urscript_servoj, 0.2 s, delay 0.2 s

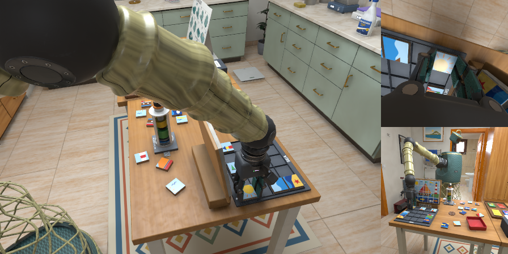R joints 135 54 -1 91 -54 -44 -57, 656 -674 33, 0 0 -100, -83 55 0, 45. Torso joints 661. Base. Camera 238 -891 653, 53 57 -63, 70 -71 -6
servoj([2.3565, 0.9450, -0.0219, 1.5857, -0.9434, -0.7625, -0.9878])
rq_move(152)
set_torso([0.661])
set_base([0.000, 0.000, 0.0000])

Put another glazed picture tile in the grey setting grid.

servoj([2.3531, 0.9464, -0.0198, 1.5830, -0.9423, -0.7617, -0.9899])
rq_move(129)
set_base([0.000, 0.000, 0.0001])
